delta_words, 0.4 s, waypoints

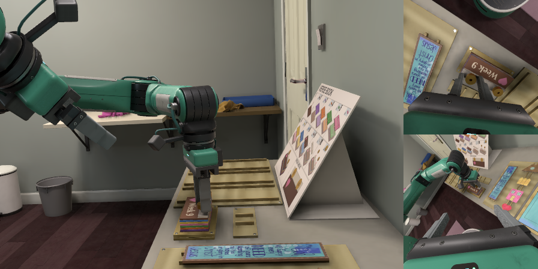R -174 72 564, 34 60 72, 63 42 -65, 110. L -16 294 793, 1 100 1, -25 0 97, 34. Camera 354, -1 18 98, 100 6 0

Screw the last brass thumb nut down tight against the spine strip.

R right 0 L up 1 ccw 56
